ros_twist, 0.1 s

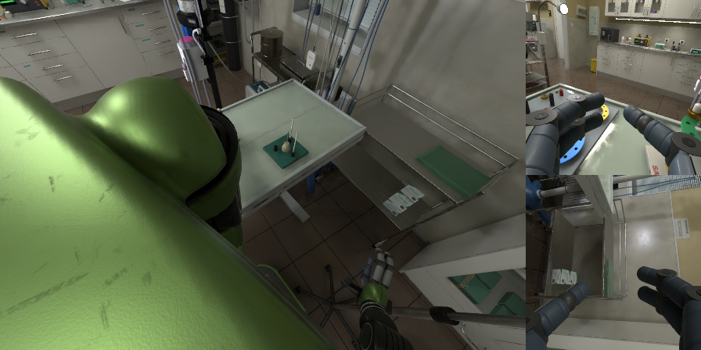R 407 -72 127, 90 40 -17, 16 7 99, 49, tips 0 -34 145, 12 33 146, -12 33 146. L 166 647 205, -37 92 -11, 93 37 1, 20, tips 0 19 146, 12 -18 147, -12 -18 146. Base. Head 52 57. Camera 74 56 742, 34 43 -83, 79 -62 0

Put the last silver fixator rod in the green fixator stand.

right_twist: {linear: {x: 0.000, y: 0.000, z: 0.000}, angular: {x: 0.00, y: 0.00, z: 0.00}}
right_gripper: {position: 0.049}
right_thumb: {thumb_x: 0.000, thumb_y: 0.000, thumb_z: 0.000}
right_index: {index_x: 0.000, index_y: 0.000, index_z: 0.000}
right_middle: {middle_x: 0.000, middle_y: 0.000, middle_z: 0.000}
left_twist: {linear: {x: -0.195, y: -0.030, z: -0.018}, angular: {x: 0.01, y: 0.00, z: 0.69}}
left_gripper: {position: 0.020}
left_thumb: {thumb_x: 0.000, thumb_y: 0.000, thumb_z: 0.000}
left_index: {index_x: 0.000, index_y: 0.000, index_z: 0.000}
left_middle: {middle_x: 0.000, middle_y: 0.000, middle_z: 0.000}
cmd_vel: {linear: {x: 0.000, y: 0.000}, angular: {z: 0.00}}
head: {pan: 0.00, tilt: 0.00}
